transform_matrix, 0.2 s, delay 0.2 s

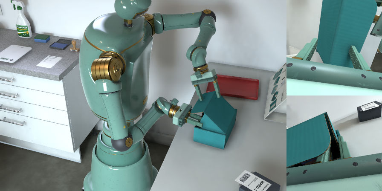R 451 -75 107, 98 -18 -9, -19 -97 -12, 22. L 461 33 182, 41 -21 -89, -90 10 -43, 80. Base. Camera 666 -1429 1153, -29 78 -55, 94 33 -2
right matrix: 0.064 -0.194 0.979 0.451 -0.136 -0.973 -0.184 -0.075 0.989 -0.122 -0.089 0.107; gripper: 0.022
left matrix: -0.180 -0.896 0.407 0.461 -0.972 0.098 -0.213 0.033 0.151 -0.434 -0.888 0.182; gripper: 0.080
base: 0.000 0.000 0.000

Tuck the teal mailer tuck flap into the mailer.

right matrix: 0.118 -0.164 0.979 0.415 -0.057 -0.986 -0.158 -0.095 0.991 -0.037 -0.126 0.112
left matrix: -0.180 -0.895 0.408 0.461 -0.972 0.097 -0.215 0.033 0.153 -0.435 -0.887 0.182
